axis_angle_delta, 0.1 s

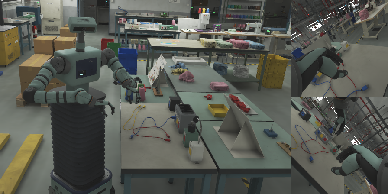R 502 -169 200, 30 30 -90, 58 70 43, 25, tips 12 21 104, 18 59 105, 4 58 105. L 544 4 241, 26 -22 -94, -91 -38 -16, 25, tips 12 -20 104, 18 -58 105, 4 -58 105. Base. Camera 1677 -1292 914, -59 73 -34, 77 64 5

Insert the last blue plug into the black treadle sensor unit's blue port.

right position: 0.0 0.0 0.0; gripper: 2.5; thumb: 0.1 -0.1 0.0; index: 0.0 0.0 0.0; middle: 0.0 0.1 0.0
left position: 0.1 -0.2 -4.5; rotation: 0.40 0.90 -0.16 3.1; gripper: 2.6; thumb: 0.0 0.0 0.0; index: 0.0 0.0 0.0; middle: 0.0 0.0 0.0
